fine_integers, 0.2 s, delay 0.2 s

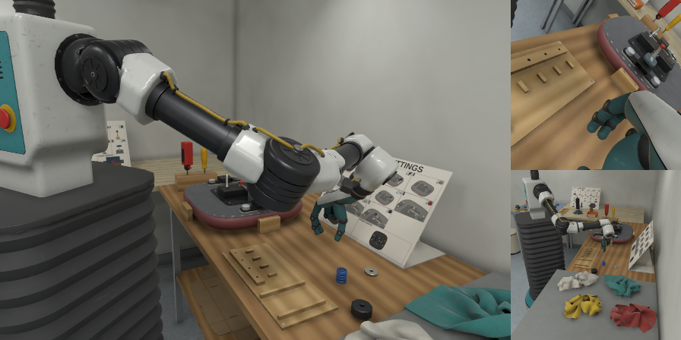R 374 -492 99, 0 0 -100, 32 95 0, 40, tips 15 20 125, 24 74 125, 6 75 125, -10 40 66, -22 39 60. Base. Camera -411 -654 473, 87 42 -26, 44 -90 2
37403,-49247,9850,5157,30970,29,3973,1495,1967,12460,2383,7429,12531,598,7451,12511,-995,4042,6600,-2168,3907,5951,0,0,0

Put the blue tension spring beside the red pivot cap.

37305,-51229,8367,5524,30913,41,3979,1482,1988,12458,2383,7394,12528,595,7447,12510,-1002,3995,6563,-2153,3881,5990,8,5,0
